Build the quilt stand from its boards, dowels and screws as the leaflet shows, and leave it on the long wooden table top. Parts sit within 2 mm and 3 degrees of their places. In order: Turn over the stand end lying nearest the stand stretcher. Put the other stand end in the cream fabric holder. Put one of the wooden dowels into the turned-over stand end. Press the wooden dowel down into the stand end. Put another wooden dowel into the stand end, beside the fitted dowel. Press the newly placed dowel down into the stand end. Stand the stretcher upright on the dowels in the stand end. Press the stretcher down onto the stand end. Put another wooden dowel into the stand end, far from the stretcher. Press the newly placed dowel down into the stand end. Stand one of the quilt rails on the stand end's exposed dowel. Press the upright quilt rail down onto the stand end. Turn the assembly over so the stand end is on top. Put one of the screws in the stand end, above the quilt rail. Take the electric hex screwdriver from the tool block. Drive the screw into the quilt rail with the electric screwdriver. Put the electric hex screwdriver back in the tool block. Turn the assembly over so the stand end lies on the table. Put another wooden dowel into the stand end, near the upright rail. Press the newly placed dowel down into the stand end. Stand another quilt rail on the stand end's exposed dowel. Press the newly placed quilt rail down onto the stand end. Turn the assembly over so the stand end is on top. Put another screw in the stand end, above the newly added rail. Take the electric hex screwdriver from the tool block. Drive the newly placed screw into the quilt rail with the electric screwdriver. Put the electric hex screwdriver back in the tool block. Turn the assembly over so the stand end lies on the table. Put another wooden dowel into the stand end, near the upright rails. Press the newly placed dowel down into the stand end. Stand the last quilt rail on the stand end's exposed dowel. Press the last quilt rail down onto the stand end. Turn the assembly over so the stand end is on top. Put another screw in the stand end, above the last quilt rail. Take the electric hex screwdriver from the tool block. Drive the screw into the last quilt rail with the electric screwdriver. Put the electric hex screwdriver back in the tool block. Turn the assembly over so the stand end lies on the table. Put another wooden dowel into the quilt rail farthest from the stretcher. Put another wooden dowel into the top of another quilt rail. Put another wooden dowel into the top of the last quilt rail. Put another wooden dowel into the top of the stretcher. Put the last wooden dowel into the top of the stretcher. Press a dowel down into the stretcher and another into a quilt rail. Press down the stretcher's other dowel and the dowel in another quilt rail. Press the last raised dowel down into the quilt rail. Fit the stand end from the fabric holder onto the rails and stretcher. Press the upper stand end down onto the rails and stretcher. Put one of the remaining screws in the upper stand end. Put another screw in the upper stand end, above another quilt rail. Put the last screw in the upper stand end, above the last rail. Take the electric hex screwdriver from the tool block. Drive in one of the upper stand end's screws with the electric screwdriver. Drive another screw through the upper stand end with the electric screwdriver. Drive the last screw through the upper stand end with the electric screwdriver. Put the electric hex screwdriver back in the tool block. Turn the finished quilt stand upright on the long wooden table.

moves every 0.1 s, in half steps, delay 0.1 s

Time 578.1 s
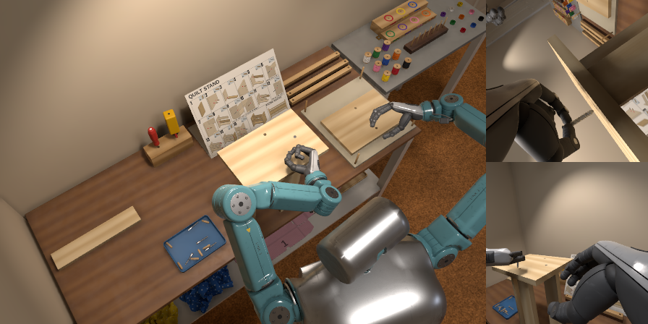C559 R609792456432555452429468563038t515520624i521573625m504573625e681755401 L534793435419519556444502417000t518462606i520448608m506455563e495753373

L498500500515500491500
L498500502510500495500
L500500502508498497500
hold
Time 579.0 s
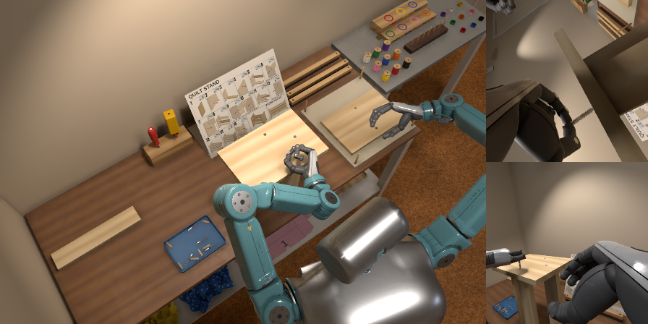C559 R609792456432555452429468563038t515520624i521573625m504573625e681755401 L534793435419518556445515417000t519462606i520448608m506455563e496754374

L500498500490502505500
L498496498489500507500
L498498498494500503500
L500504500
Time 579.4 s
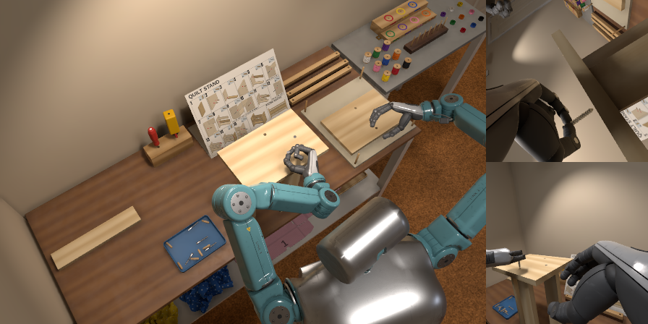C559 R609792456432555452429468563038t515520624i521573625m504573625e681755401 L534793435419518556445508417000t519462606i520448608m506455563e495753373

L500514502
L500516500
L502508498
L504502496
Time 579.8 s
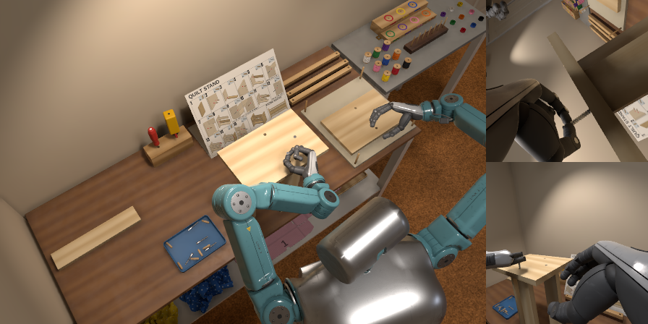C559 R609792456432555452429468563038t515520624i521573625m504573625e681755401 L534795435419519556444508417000t519462606i520448608m506455563e495754374

L504500496i502512491
L504502498
hold
L500504500
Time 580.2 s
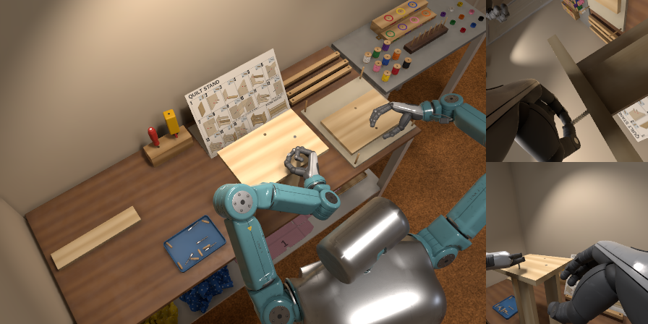C559 R609792456432555452429468563038t515520624i521573625m504573625e681755401 L534795434419519556444508417000t518462606i519448608m506455563e496754374

hold
hold
hold
L502506500
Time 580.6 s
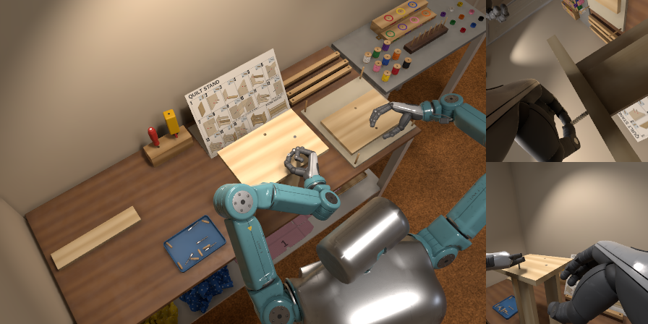C559 R609792456432555452429468563038t515520624i521573625m504573625e681755401 L534795434419519556444508417000t518462606i519448608m506455563e496754374

L502512500
L502516500
L500512500
hold
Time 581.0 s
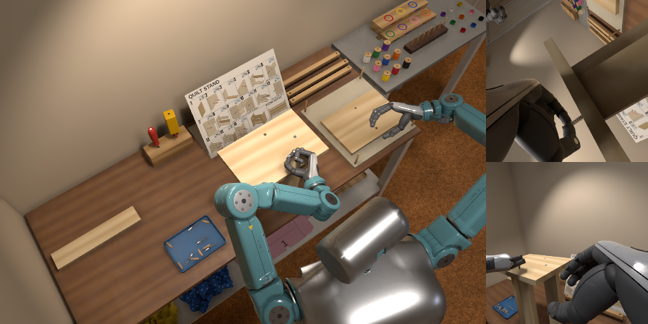C559 R609792456432555452429468563038t515520624i521573625m504573625e681755401 L534798434419519556444508417000t518462606i519448608m506455563e496755375

hold
L502502500
hold
hold
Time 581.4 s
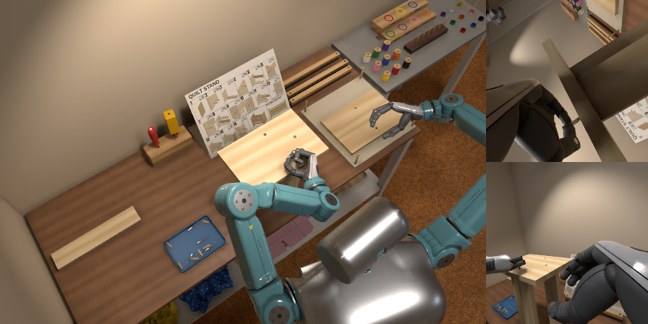C559 R609792456432555452429468563038t515520624i521573625m504573625e681755401 L534798434419519556444508417000t518462606i519448608m506455563e497756375

Lt502494498i502506496
Lt500499500i500501500
Lt500501500i500499500
Lt500502500i499498500
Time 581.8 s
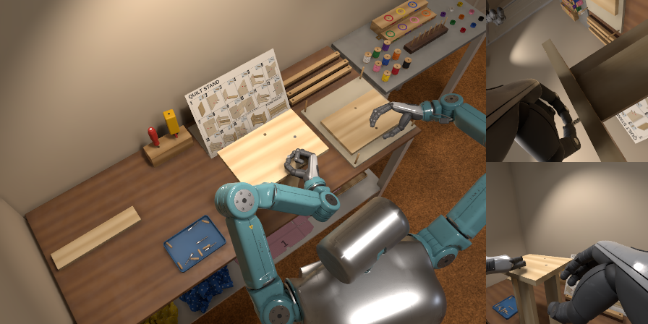C559 R609792456432555452429468563038t515520624i521573625m504573625e681755401 L535798434419519556444508417000t518463607i519447609m506455563e497756375

L498500500t500502499i499498499
Lt500503500i499497500
Lt500507500i499492500m500501504
Lt500505500i499493500m500502507
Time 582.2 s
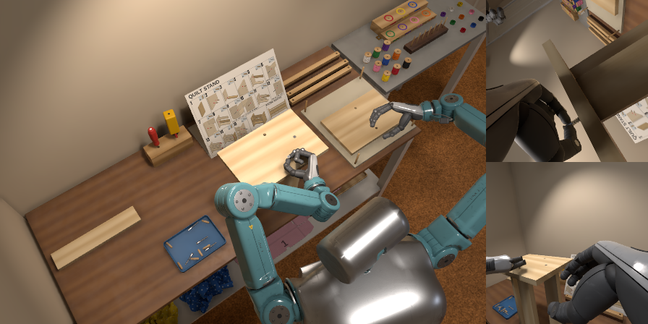C559 R609792456432555452429468563038t515520624i521573625m504573625e681755401 L534798434419519556444508417003t518467607i518443608m506455563e497756375

Lt499501500m500502507
Lm500501507
Lm500500505
Lm500500502
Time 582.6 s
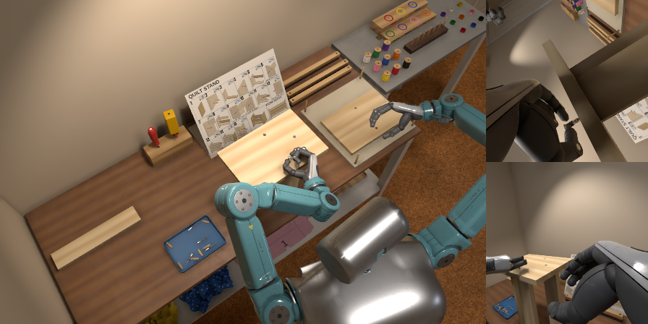C559 R609792456432555452429468563038t515520624i521573625m504573625e681755401 L534798434419519556444508417006t517468607i518438608m507457573e497756375

Lm500499502
hold
L504496498
L511492493
L519488488
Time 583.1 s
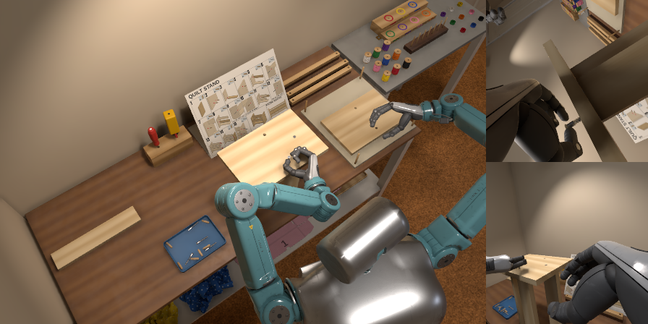C559 R609792456432555452429468563038t515520624i521573625m504573625e681755401 L535797434419519556444508417006t517468607i518438608m507456574e497755375

L526482482e529474490
L521484484e531470487
L513490491
L502498498
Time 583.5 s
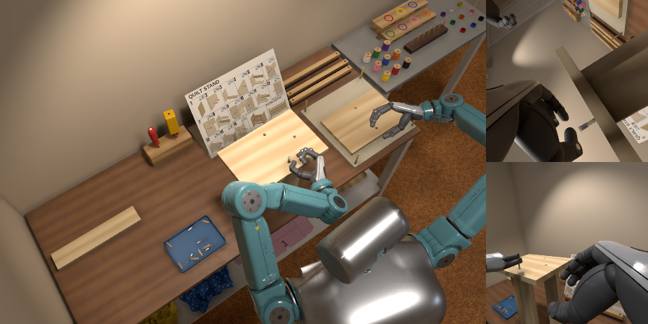C559 R609792456432555452429468563038t515520624i521573625m504573625e681755401 L540795431419519556444508417006t517468607i518438608m507456574e502751373

hold
hold
L488496495499498492500
L475490492496498482500
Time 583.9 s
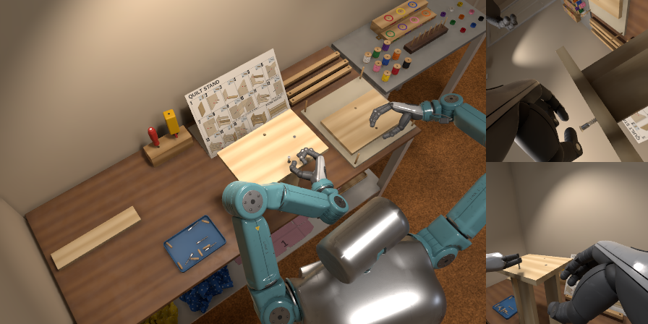C559 R609792456432555452429468563038t515520624i521573625m504573625e681755401 L539794431420521556445509417006t517468607i518438608m507456574e501751373

L459484486493496467500
L449480484489496459500
L441476481488496453500
L437474481488496451500
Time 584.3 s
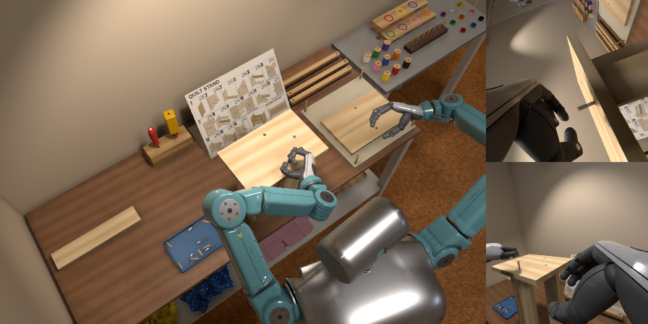C559 R609792456432555452429468563038t515520624i521573625m504573625e681755401 L529791427427546551451517415006t517468607i518438608m507456574e484752365

L434476478488494449500
L433476480487494447500
L433476480487494447500
L431476480486494449500
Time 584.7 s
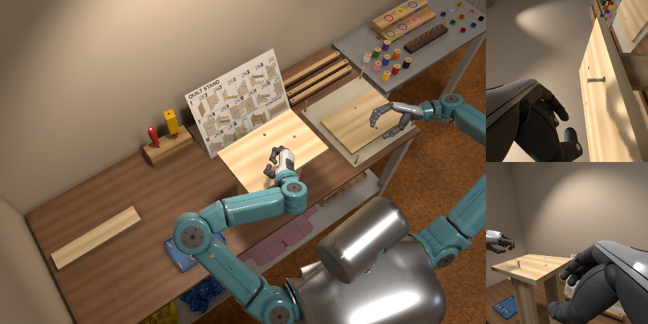C559 R609792456432555452429468563038t515520624i521573625m504573625e681755401 L516787423449574543463526411006t517468607i518438608m507456574e465760350

L431478480488494449500
L431478480488494449500
L429478480486494449500
L429478480486494449500
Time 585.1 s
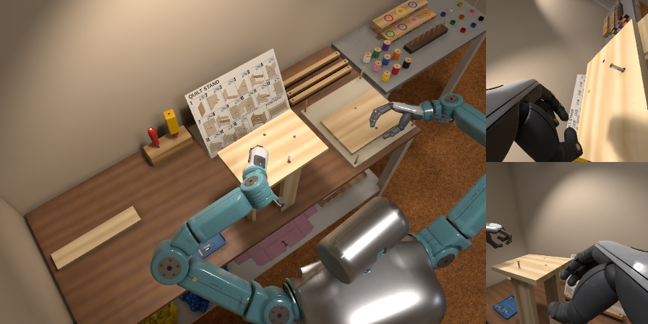C559 R609792456432555452429468563038t515520624i521573625m504573625e681755401 L503783418479592534477529407006t517468607i518438608m507456574e453770335

L431482480488494449500
L431482480488494449500
L429482480488496449500
L431484480486496449500
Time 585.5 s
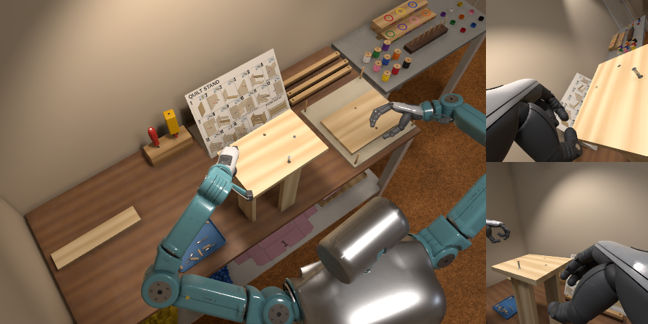C559 R609792456432555452429468563038t515520624i521573625m504573625e681755401 L488779413518595524492526404006t517468607i518438608m507456574e449778325

L441486483488496455500
L453488486491496463500
L467492489494496475500
L479496492495498486500
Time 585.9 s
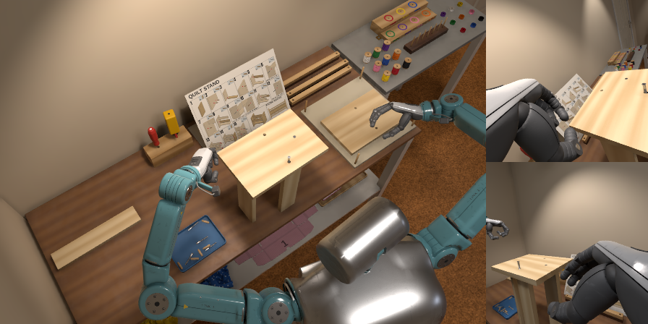C559 R609792456432555452429468563038t515520624i521573625m504573625e681755401 L480776410539590520500521402006t517468607i518438608m507456574e447782321

L488498497
L496500500500500498500
hold
hold
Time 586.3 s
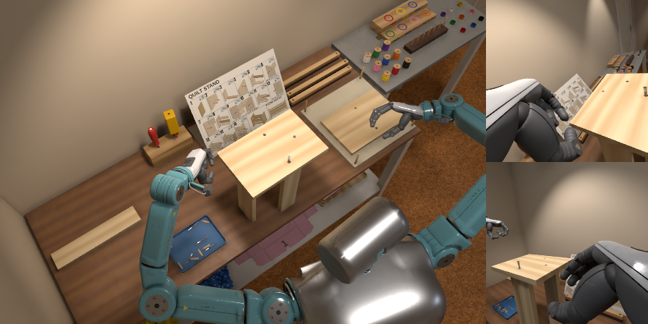C559 R609792456432555452429468563038t515520624i521573625m504573625e681755401 L479776409541589519501521402006t517468607i518438608m507456574e447783320

hold
B503503500
B511511500
B522523500
B531533500
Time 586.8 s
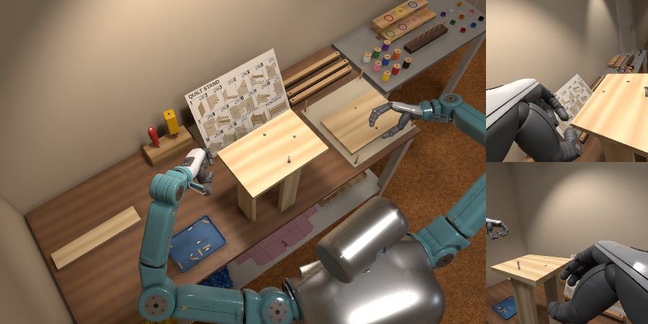C559 R606792457432555452429467563038t515520624i521573625m504573625e675755404 L476775411541589519501521402006t517468607i518438608m507456574e441783323

L492504505498500498500 B536538500
B536538499
B531533499
B522524500
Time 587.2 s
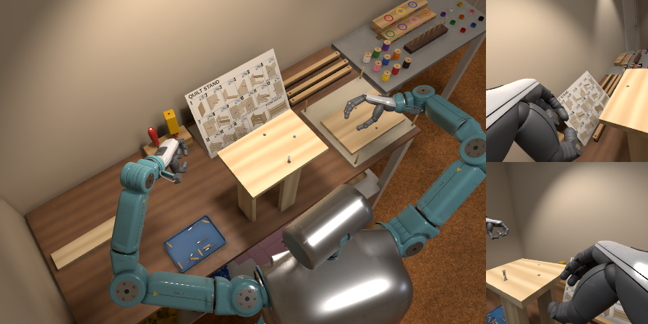C559 R582792467432555452429468563038t515520624i521573625m504573625e654755412 L452776421542589519501520402006t517468607i518438608m507456574e421782332

B511511500
hold
L508496497
hold
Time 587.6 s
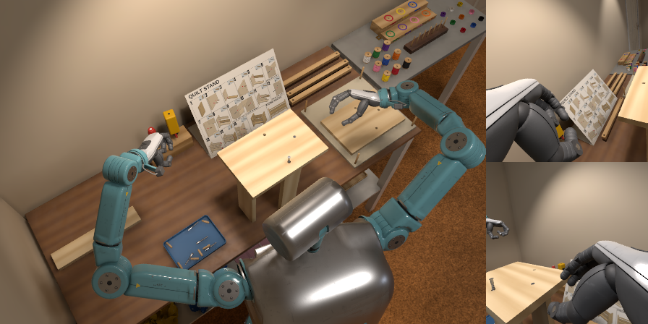C559 R579792469432555452429468563038t515520624i521573625m504573625e651755414 L449776423542589519501520402006t517468607i518438608m507456574e417782334

hold
hold
hold
hold
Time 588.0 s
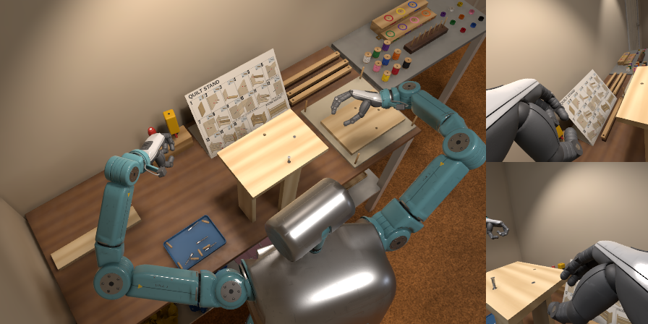C559 R579792468432555452429468563038t515520624i521573625m504573625e651755414 L449776423542589519501520402006t517468607i518438608m507456574e417782333

R500506500 L500506500e498512504
R498516502e502516502 L498516502e497528512
R500530504e502532504 L500530504e494544518
R500542504e504544504 L500542504498500500500e494558522
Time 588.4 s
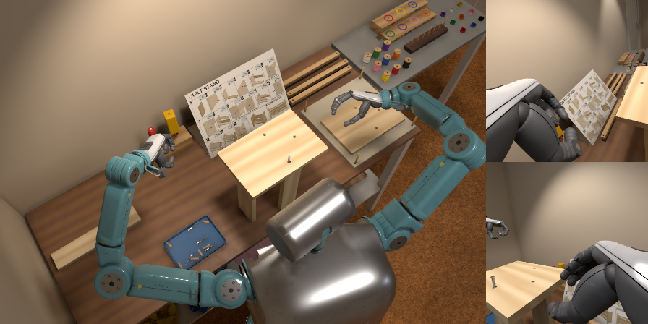C559 R579794469432555452429468563038t515520624i521573625m504573625e651759415 L449778423542589519501520402006t517468607i518438608m507456574e417788335

R500550502498500500500e506548504 L500552504e492566519
R498556500e505550506 L498558502e493568515
R498550500e506548504 L500550500e493562513
R500544502e506544503 L500544500e493556513
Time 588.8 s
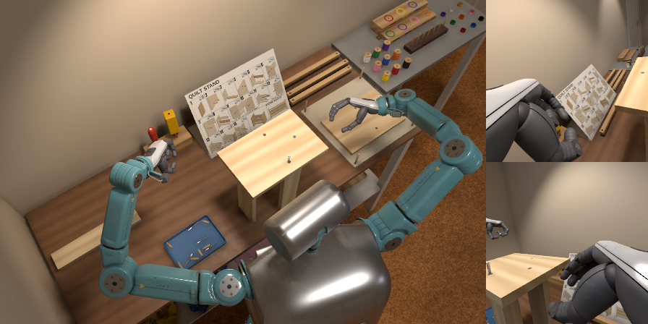C559 R579806469432555451429469563038t515520624i521573625m504573625e652769416 L449791423542589518501520402006t517468607i518438608m507456574e415801339

R502538500e504540500 L500538500e495548514
R500540500e504542500 L500540500e495550514
R500542500e504544502 L500542500e495552516
R500542500e504544502 L500542502e495552514
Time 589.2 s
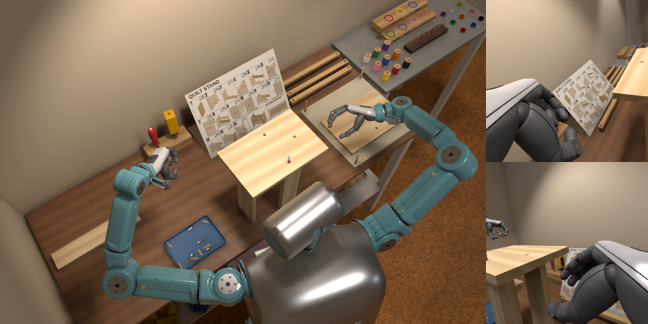C559 R579814469432555451429468563038t515520624i521573625m504573625e653778416 L449798423542589518501520402006t517468607i518438608m507456574e414812341

R500544500e504544502 L502544500e493552513
R500542500e504546500 L500542498e493552515
R500542500e506548501 L500542500e492554517
R500542500e506546499 L500542500e492556517
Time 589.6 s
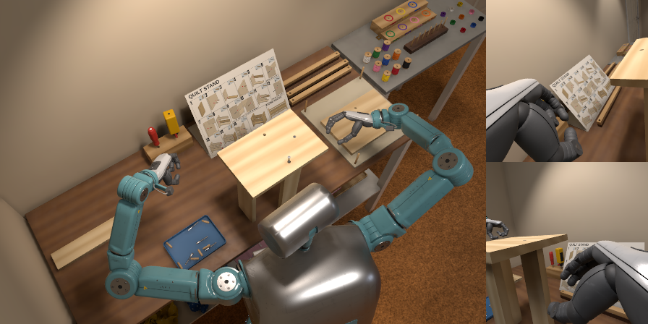C559 R579824469432555451429468563038t515520624i521573625m504573625e654788416 L449808423542589518501520402006t517468607i518438608m507456574e412824344

R500542498e506546499 L502542498e492556517
R500534496e504542496 L502534496e494552524
R502522496502500500500e503534492 L502522496e496544528
R502508496e503520494 Le498526522
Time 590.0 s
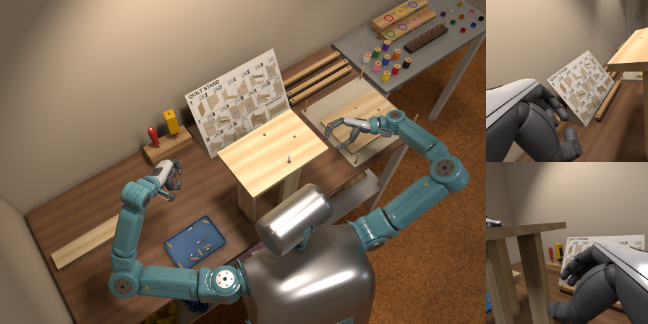C559 R579831469432555451429468563038t515520624i521573625m504573625e655796415 L449815423542589518501520402006t517468607i518438608m507456574e411835349

L500498498502500500500
R500498498
hold
hold
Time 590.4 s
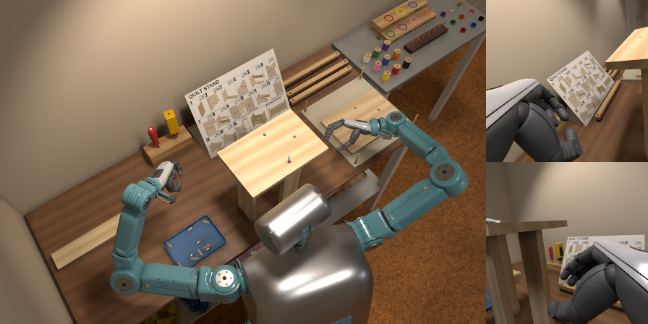C559 R579831468432556452429468563038t515520624i521573625m504573625e656797415 L449815422542589519501521402006t517468607i518438608m507456574e411835350

hold
Lt500501500i500499501
Lt501507508i499492510m499499507
L500502500t500522517i499476517m498489532
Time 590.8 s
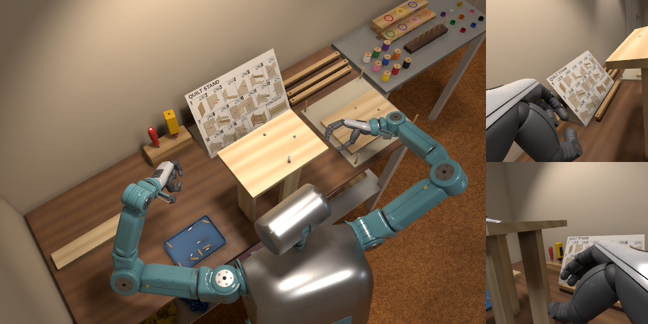C559 R579831468432555452429468563038t515520624i521573625m504573625e656797415 L449815423542589519501520402009t517470609i517435612m506456576e411835350

Lt499535516i499465514m497461547
Lt500535508i503468505m498447541
Lt498522500i504484499m499453518
Lt498511498i504493498m501471503
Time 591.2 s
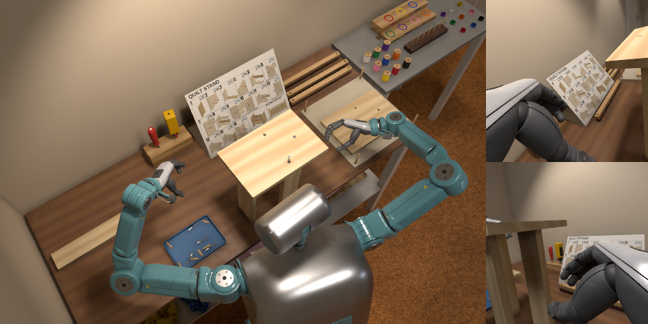C559 R579831468432555452429468563038t515520624i521573625m504573625e656797415 L449815423542589519501520402091t517508624i519397625m503407626e411836349

Lm501486499
hold
hold
hold
B499501498
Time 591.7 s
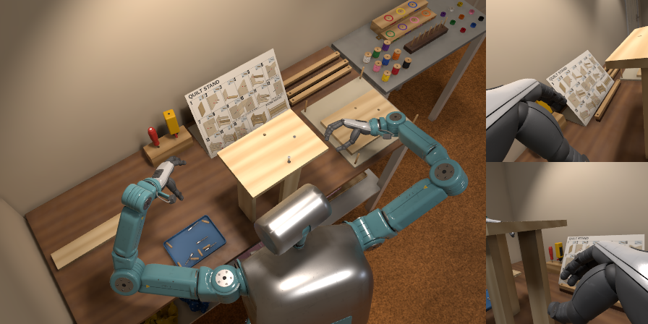C559 R579831468432555452429468563038t515520624i521573625m504573625e656797415 L449815423542589519501520402096t515512623i521394624m504394625e411836349

B496508488
B492521471
B489534454
B486543444
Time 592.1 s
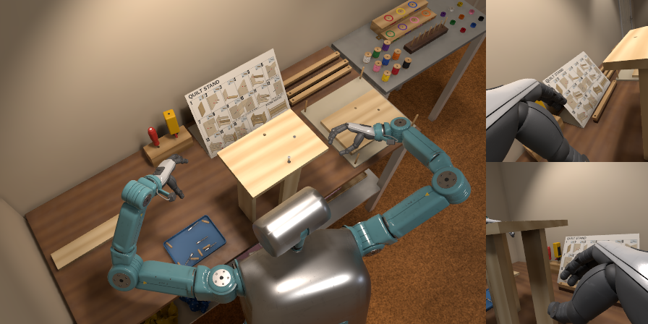C559 R584831458427555459436468570038t515520624i521573625m504573625e655797401 L450815426543589515491520403096t515512623i521394624m504394625e406836355

B485546440
B486542444
B489534455
B493521471
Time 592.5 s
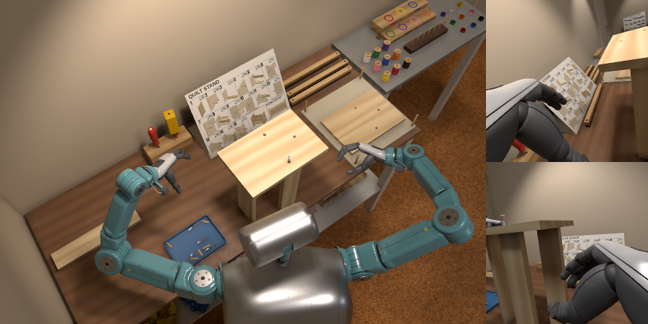C559 R587831442422555470447468578038t515520624i521573625m504573625e649797372 L450815429545589508477520405096t515512623i521394624m504394625e396836368

hold
hold
hold
hold
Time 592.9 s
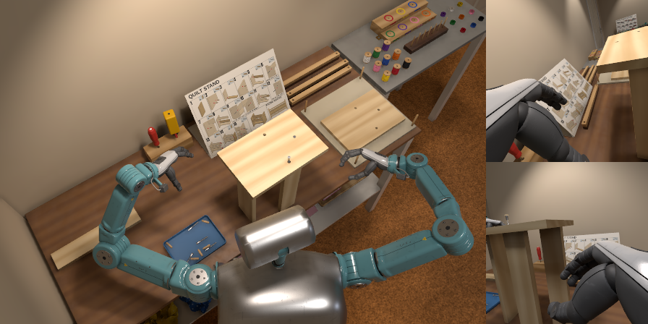C559 R589831441422555471448468579038t515520624i521573625m504573625e648797369 L451815431545589507475520405096t515512623i521394624m504394625e395836370

hold
hold
hold
hold
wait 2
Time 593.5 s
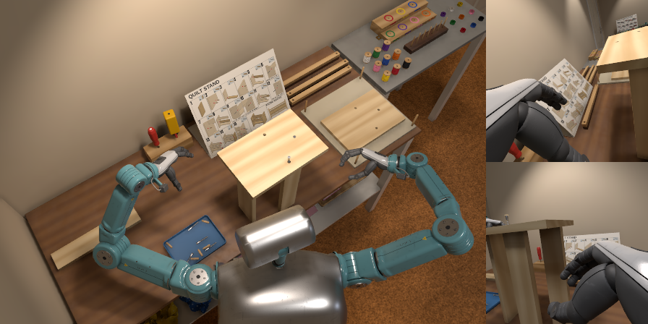C559 R588831441422555471448468579038t515520624i521573625m504573625e648797369 L451815430545589507475520405096t515512623i521394624m504394625e395836370

hold
L495494512504492496500t500492501i500509501m500504500
L490488525509482491500t500486501i500514501m500510500
L485480539513474483500t500485501i500515501m500512500
L482476549516466479500t500488500i500506500m500512500
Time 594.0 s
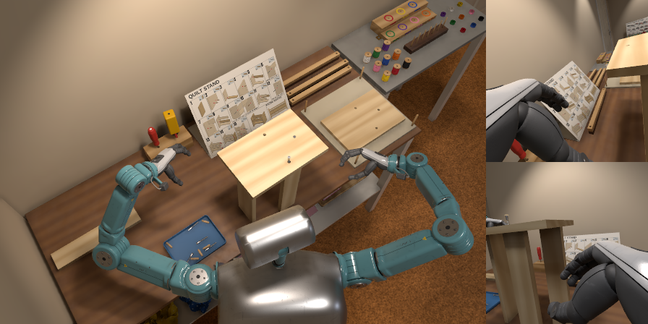C559 R588831441422555471448468579038t515520624i521573625m504573625e648797369 L449813435549585517487527404080t515500624i521408625m504403625e395836368

L479472558520460478500t500494500i500506500m500511500
L479470562522458476500t500496500m500505500
L478470564522456474500i500502500m499500500
L478472564520456474500i500501500m500502500
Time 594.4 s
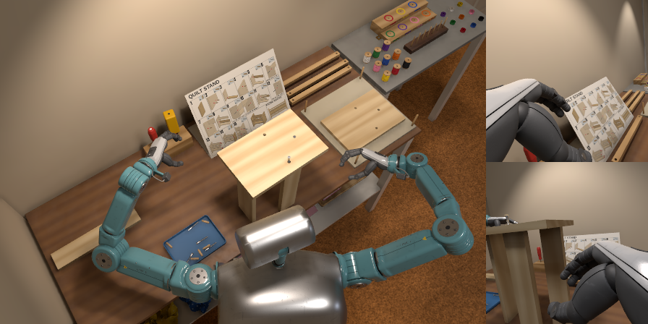C559 R588831441422555471448468579038t515520624i521573625m504573625e648797369 L445806449554572544522539411066t515493624i521413625m504411625e394837368

L480470565522456474500
L480470565522454474500
L482470565522454476500m500501500
L482474565522456476500
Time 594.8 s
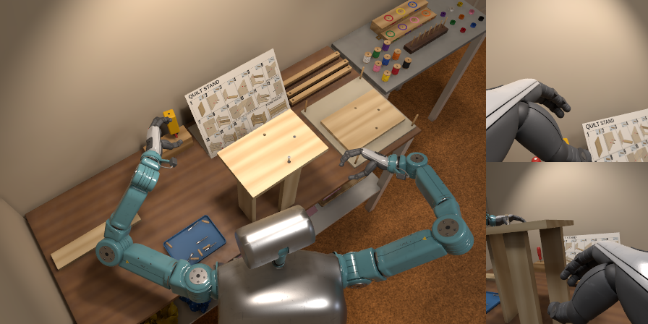C559 R588831441422555471448468579038t515520624i521573625m504573625e648797369 L440800464547553570555544429064t515493624i521414625m504413625e397838375

L482494567522456474500
L482518565522456476500
L486524549518466481500
L491522531511478487500
